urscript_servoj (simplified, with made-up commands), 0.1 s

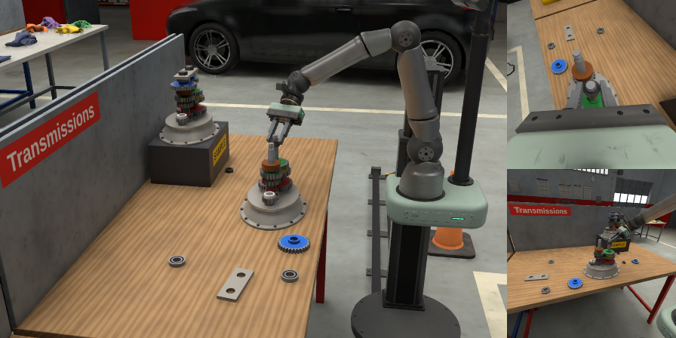R joints 92 9 3 112 59 55 -102, 207 -484 231, 71 -26 -65, -35 -94 0, 31. Torso joints 429. Camera 1920 -252 863, -91 -16 -39, -17 99 -2
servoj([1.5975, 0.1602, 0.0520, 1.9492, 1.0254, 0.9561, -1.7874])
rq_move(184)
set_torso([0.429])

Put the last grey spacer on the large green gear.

servoj([1.5974, 0.1958, 0.0528, 1.9929, 1.0737, 0.9141, -1.8721])
rq_move(255)
